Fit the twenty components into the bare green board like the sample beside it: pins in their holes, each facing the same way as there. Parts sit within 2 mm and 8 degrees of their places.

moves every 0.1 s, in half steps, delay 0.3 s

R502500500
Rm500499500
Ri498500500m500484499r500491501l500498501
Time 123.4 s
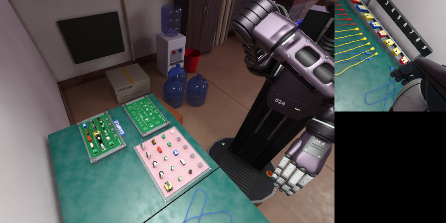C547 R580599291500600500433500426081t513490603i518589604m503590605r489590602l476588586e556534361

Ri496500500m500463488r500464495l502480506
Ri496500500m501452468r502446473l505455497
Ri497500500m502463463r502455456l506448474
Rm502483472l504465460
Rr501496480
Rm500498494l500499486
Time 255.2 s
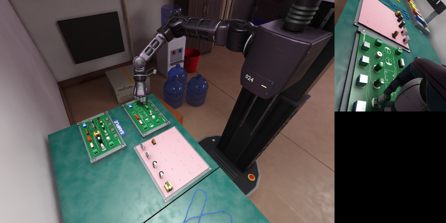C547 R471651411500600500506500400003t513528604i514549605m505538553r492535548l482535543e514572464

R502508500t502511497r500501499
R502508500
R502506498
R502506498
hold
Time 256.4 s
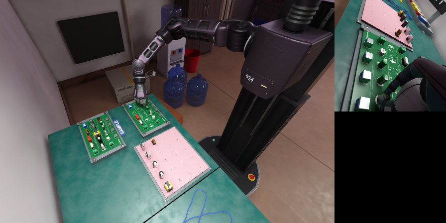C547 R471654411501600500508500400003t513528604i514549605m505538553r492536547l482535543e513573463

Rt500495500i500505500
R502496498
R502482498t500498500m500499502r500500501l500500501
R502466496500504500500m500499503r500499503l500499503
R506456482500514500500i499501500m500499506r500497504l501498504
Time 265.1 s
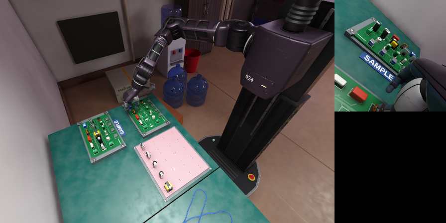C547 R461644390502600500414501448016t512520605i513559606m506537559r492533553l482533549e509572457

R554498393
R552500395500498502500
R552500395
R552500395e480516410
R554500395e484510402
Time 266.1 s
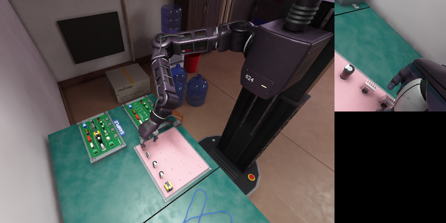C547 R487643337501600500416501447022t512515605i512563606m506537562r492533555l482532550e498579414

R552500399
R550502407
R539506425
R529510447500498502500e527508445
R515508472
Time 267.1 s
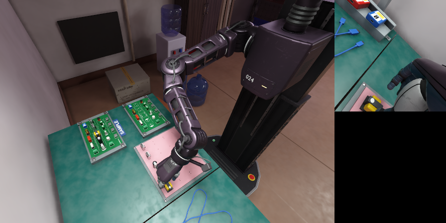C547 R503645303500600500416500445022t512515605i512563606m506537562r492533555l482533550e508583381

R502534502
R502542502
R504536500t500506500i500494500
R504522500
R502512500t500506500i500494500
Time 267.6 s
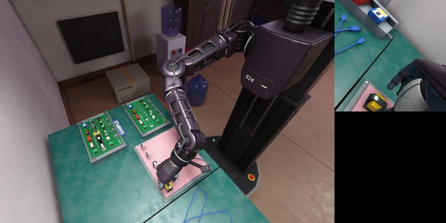C547 R503651304500600500416500445022t512515605i512563606m506537562r492533555l482533550e509587381

Rt500506500i500493500
Rt500505500i500494500
Rt500500499
Rt500505498i501494498m500500499
Rt501510497i502490497m500500497r500501498l501501498
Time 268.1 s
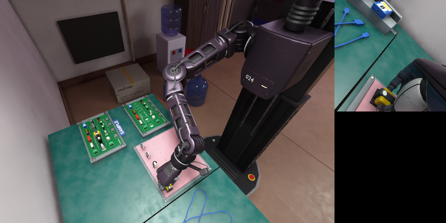C547 R503654303500600500416500445012t513522605i512556606m506537562r492533555l482533550e510589380

R502496500t501513497i502490496r500500497
R502484500m500500497
R502468502i501490497m500500497r500500498l500500498
R498454510r500500498e484468510
R494448524m500500497r500500498l500500498
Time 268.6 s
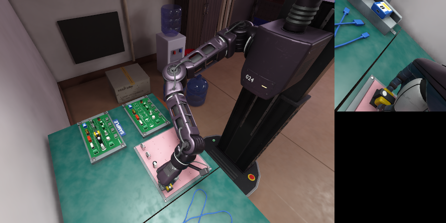C547 R503653303500600500416500445011t513523604i513554605m506537560r492534553l482533548e509589381

R485456548
R477470574i502489497m500500497r500500498l501501498
R470486591
R466492599e472486593
R466498601m500501498r500501498l500500498e478482598
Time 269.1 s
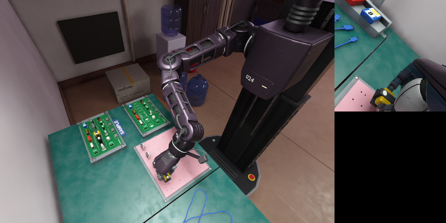C547 R500643313500600500416500445011t513523604i513555605m506537556r492534550l482534546e503582390

R466498601e486486600
R468500603e494490602
R468500603e500484604
R466500601
R466498601r499501499l500501500
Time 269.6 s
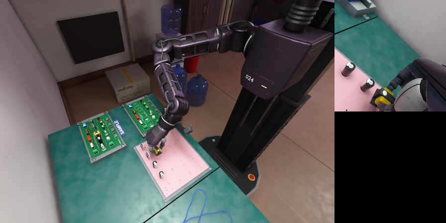C547 R490642339500600500416500445011t513523604i513555605m506538553r492534548l482534543e498578417

R466498599
R466498599
R466500601
R466500601
R466502599e539480575
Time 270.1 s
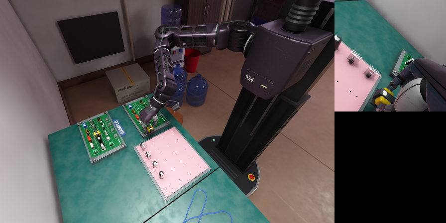C547 R481642365500600500416500445011t513523604i513555605m506538553r491535547l482535543e502575443

R468506595
R475514576
R481524556
R491532528
R498532510
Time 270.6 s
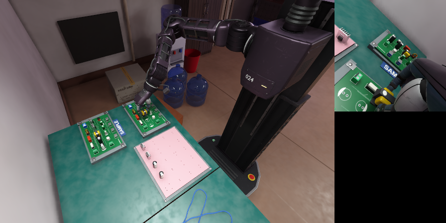C547 R472644390500600500416500445011t513523604i513555605m506538553r491535547l482535543e512571461

R500520500
hold
R502500498t502511497r500501500
hold
hold
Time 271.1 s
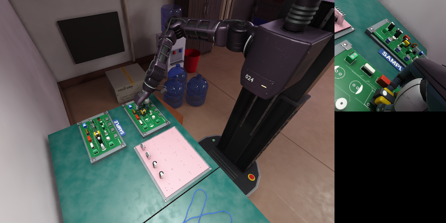C547 R471650394500600500416500445011t512523604i513555605m506538553r491535547l482535543e512573462

R502502498500502500500
R502504500498504500500
R502508500
R500510500
R500510500
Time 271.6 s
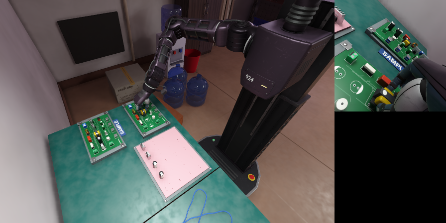C547 R471650394500600499416500446011t513523604i513555605m506538553r491536547l482535543e512573462

R502508500
R502506498
R502506498
hold
hold
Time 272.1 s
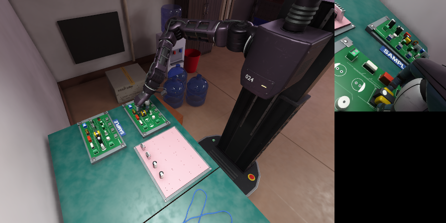C547 R471653394500600499415500447011t513523604i513555605m506538553r491536547l482535543e512574461

Rt501508498i501491498
Rt500503499i500497499
Rt500499500i500501500
Rt500497500i500503500
Rt500495500i500505500
R500496498
R500482498t500498500m500499502r500500501l500500501
R502468498m500499505r500498503
R502456490m500498506r500498505l500498504
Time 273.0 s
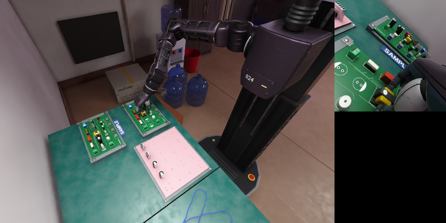C547 R471653394500600499415500447017t513519604i513559605m506538553r491536547l482535543e512575461

R502450474t500504500i500496500m499499508r500498507l501498506
R505458446t500505499i501495499m499500505
R510474418t500503500i500496500e463496445
R508486400502498500500t500503499i500496499
R508494394t499500501i499500501r500500501l500500501
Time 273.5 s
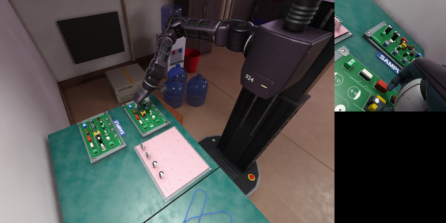C547 R471644391500600499415499447015t513520604i513559605m505536560r491534553l482533548e511572461

R510500392t500502500i500497499r500501500
R512500390t500498500i500501500r500500501
R510500396t500499500
R510502404500498500500t500499500e482510416
R509508424e487504426
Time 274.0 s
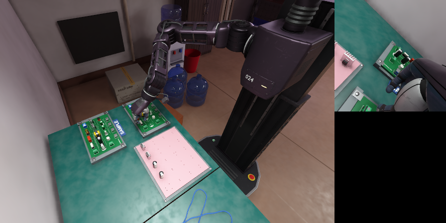C547 R473642365500600500416500446011t513523604i513555605m505536562r491534555l482533550e500574438

R507510446e493504446
R505506472e498508474
hold
hold
hold
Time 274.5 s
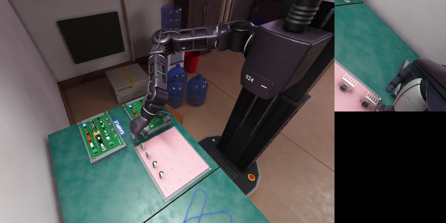C547 R475644345501600500416501445012t513522604i513557605m505537562r492534556l482533550e498576422

R502500500
R502510500
R502526500
R504536500
R502538500
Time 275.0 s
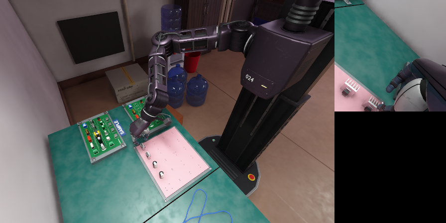C547 R475644345501600500416500445012t513522604i513557605m505537562r492534556l482533550e498577422

R502530500t500504500i500496500
R502516500
R502506500t500504500
Rt500503500i500496500
Rt500503500i500496500
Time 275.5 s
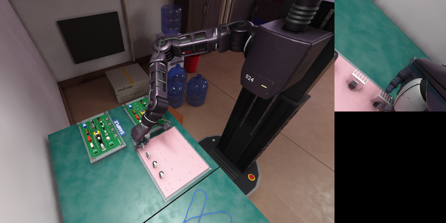C547 R475653345501600500416501445009t513524604i513554605m505537562r492534556l482533550e499582420

Rt500503500i500496500
Rt499503500i500496500
Rt500503500i501496500
R502490498t500501499i500498499r500500499
R502476498t501506498i501494498m500500499r500500498l500500499
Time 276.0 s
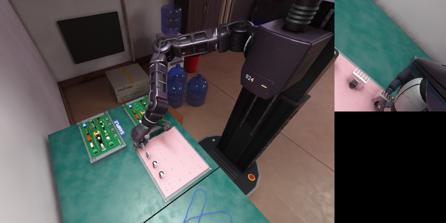C547 R475653345501600500416500445003t513528604i513550605m505537562r492534556l482533550e499582420

R502460504t501510497i501491496m500500497r500500497l501500498
R500448514e496466522
R495450538i501491497r500500497l501500498e499466544
R489462564m500500497l500500498e505468564
R484476586r500500498l500500498
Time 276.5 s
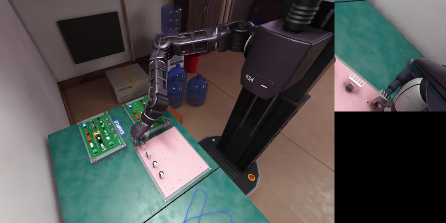C547 R475646346500600500416500445001t513529604i513548605m505537560r492534554l482533549e498578423

R482488600t501509497r500500498l500500498
R484496606m500500497r500500498
R482500608
R482500608r500501498l500501498
R482500606m500500498
